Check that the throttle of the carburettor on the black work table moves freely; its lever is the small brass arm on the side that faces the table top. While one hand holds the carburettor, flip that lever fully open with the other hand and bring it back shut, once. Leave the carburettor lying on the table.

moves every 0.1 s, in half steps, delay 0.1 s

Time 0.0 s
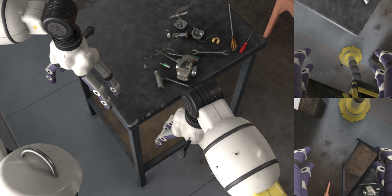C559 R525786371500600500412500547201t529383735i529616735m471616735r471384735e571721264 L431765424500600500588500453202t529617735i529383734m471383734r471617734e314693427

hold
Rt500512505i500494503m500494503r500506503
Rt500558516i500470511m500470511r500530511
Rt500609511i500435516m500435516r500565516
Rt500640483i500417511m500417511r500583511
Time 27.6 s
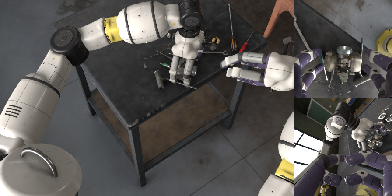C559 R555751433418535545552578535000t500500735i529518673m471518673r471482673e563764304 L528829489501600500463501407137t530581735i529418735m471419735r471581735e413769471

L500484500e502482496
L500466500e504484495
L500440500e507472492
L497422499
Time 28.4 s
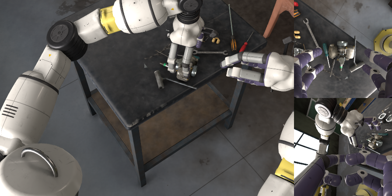C559 R555751433418535545552578535000t500500735i529518673m471518673r471482673e563764304 L525805487502600500463501407136t530581735i529419735m471419735r471581735e413758469

L486438487e495440484
L492462493e496456486
L496484498e499474491
hold
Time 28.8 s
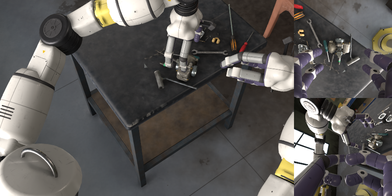C559 R555751433418535545552578535000t500500735i529518673m471518673r471482673e563764304 L523794484501600501462501407136t530581735i529419735m471419735r471581735e410745466

L500498500
hold
hold
hold
hold
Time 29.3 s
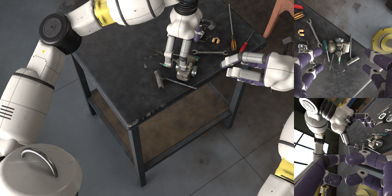C559 R555751433418535545552578535000t500500735i529518673m471518673r471482673e563764304 L523794484501600500463501407136t530581735i529419735m471419735r471581735e410744465

hold
hold
hold
hold
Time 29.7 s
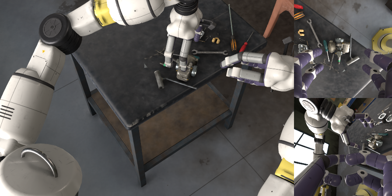C559 R555751433418535545552578535000t500500735i529518673m471518673r471482673e563764304 L523794484501600500463501407136t530581735i529419735m471419735r471581735e410744465

hold
hold
hold
hold
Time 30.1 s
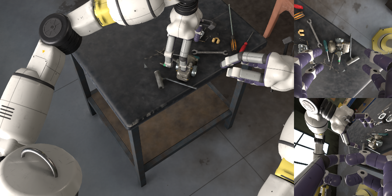C559 R555751433418535545552578535000t500500735i529518673m471518673r471482673e563764304 L523794484501600500463501407136t530581735i529419735m471419735r471581735e410744465

done
